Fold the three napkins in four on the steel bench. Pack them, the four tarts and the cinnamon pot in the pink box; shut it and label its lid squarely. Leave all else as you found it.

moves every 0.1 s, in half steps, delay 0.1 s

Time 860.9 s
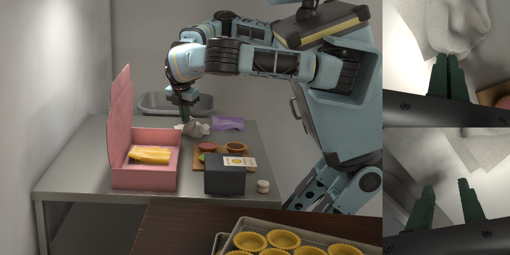C521 R494630654508600497459500409032e533556716 L496630615515596525585501447002e517556532

R491506474502480502500 L519496488512472492500
R491506474501480504500 L517494489511474494500
R492508472499482504500 L514496491510478494500
R492508472500482502500 L511498494507484495500
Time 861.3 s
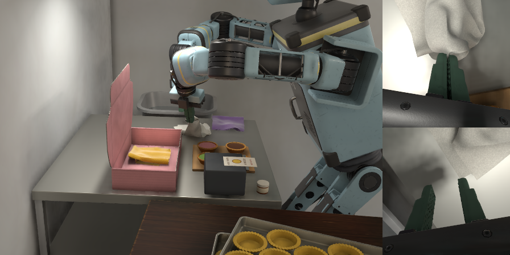C521 R492632649506600498472500404032e531557712 L499629613513593535593501463002e519556525

R492508472502484502500 L509498496505488497500
R493506474502484502500e488496473
R495506476502486502500
R495504478500488502500
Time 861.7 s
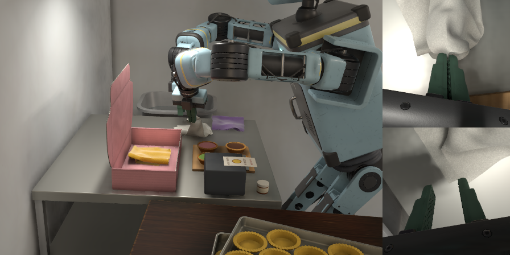C521 R490633643504600500485501401032e527557706 L501628612513591538595500469002e520556521

R494506482500490502500
R495504487500492502500
R498502489500494500500
hold
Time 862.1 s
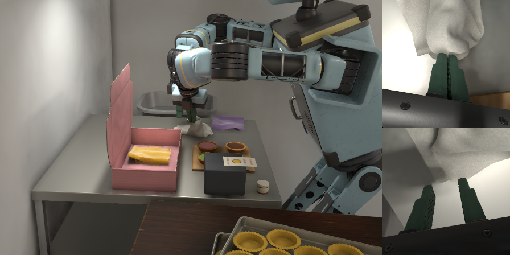C521 R489634640504600500491500400032e526558703 L501629612513591538595500469002e520556521

hold
R500502500
hold
hold
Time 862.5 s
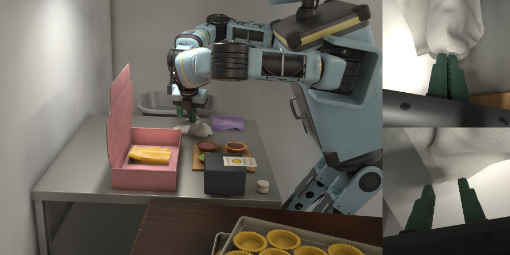C521 R489634639504600500491500400032e526558703 L501629612513592538595500469002e520556521

hold
R499506496500492498500
R500512490501486496500
R499518485500482492500
R497520485500480490500
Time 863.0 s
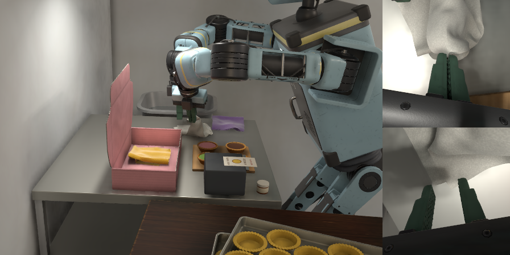C521 R489636638506600501498501400032e524560700 L501629612513592538595500469002e520556521

R497524485500480492500
R499524485502482492500
R501522488501486494500
R500520492501490496500
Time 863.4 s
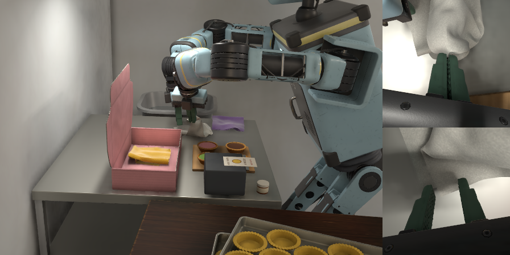C521 R489641635513599502512501401032e523565694 L501629612513592538595500469002e520556521

R498518498
R500518500500498500500
R500514500
R500510500
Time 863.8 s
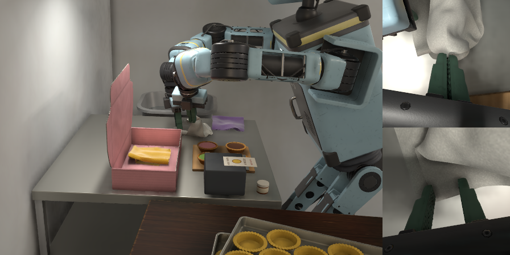C521 R489645634514599503516501401032e522567693 L501629612513592538595500469002e520556521

R500508500
hold
R500508500500500500495
hold
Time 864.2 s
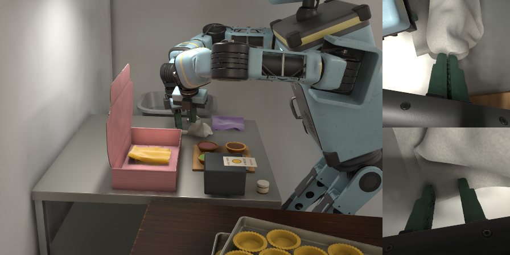C521 R489645634513599502516500401031e522567693 L501629612513592538595500469002e520556521

hold
hold
R500508502500500498496
Re499496496
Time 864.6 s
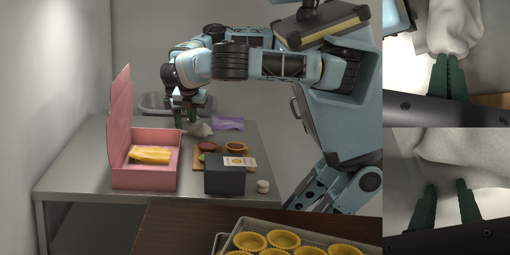C521 R489645634513599502516500401023e522567693 L501629612513592538595500469002e520556521

hold
hold
R502508502502500500494
hold
